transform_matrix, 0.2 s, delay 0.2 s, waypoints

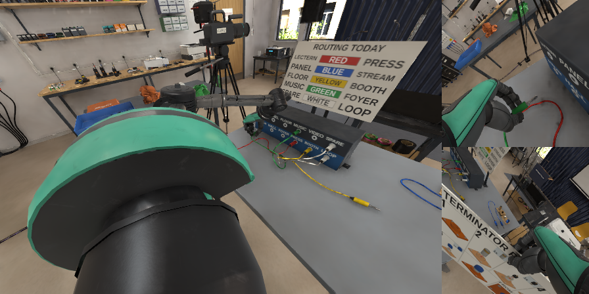R 582 -330 372, -6 0 -100, 71 70 -4, 0, tips 16 40 125, 21 53 126, 5 51 123, -12 49 122, -27 49 108. L 401 585 71, 2 1 -100, 34 -94 0, 9, tips 16 -34 124, 23 -59 125, 6 -57 125, -10 -42 56, -22 -41 51. Base. Head 69 37. Camera 72 81 479, 23 74 -63, 93 -36 -9
right matrix: -0.700 0.712 -0.063 0.582 0.713 0.701 0.001 -0.330 0.045 -0.044 -0.998 0.372; gripper: 0.000; thumb: 0.016 0.040 0.125; index: 0.021 0.053 0.126; middle: 0.005 0.051 0.123; ring: -0.012 0.049 0.122; little: -0.027 0.049 0.108
left matrix: 0.939 0.344 0.023 0.401 0.344 -0.939 0.009 0.585 0.025 -0.001 -1.000 0.071; gripper: 0.009; thumb: 0.016 -0.034 0.124; index: 0.023 -0.059 0.125; middle: 0.006 -0.057 0.125; ring: -0.010 -0.042 0.056; little: -0.022 -0.041 0.051
base: 0.000 0.000 0.000
head: 1.204 0.652

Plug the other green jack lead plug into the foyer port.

right matrix: -0.701 0.710 -0.066 0.582 0.712 0.703 -0.002 -0.330 0.045 -0.049 -0.998 0.373; thumb: 0.018 0.073 0.108; index: 0.019 0.028 0.114; middle: 0.005 0.043 0.118; ring: -0.011 0.045 0.120
left matrix: 0.952 0.303 0.034 0.380 0.303 -0.953 0.013 0.636 0.037 -0.002 -0.999 0.069; gripper: 0.000; thumb: 0.017 -0.054 0.116; index: 0.022 -0.049 0.122; middle: 0.005 -0.047 0.121; ring: -0.010 -0.041 0.057; little: -0.021 -0.040 0.053
head: 1.203 0.651
